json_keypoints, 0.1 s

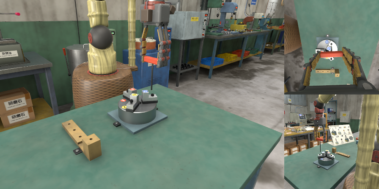R 479 140 235, 1 0 -100, 89 45 1, 79. Camera 1087 -90 388, -87 28 -41, 30 96 2
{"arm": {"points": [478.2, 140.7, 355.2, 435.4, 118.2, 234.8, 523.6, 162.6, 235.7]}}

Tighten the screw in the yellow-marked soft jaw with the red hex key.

{"arm": {"points": [483.0, 130.9, 360.7, 455.7, 95.2, 240.8, 511.5, 165.4, 240.7]}}
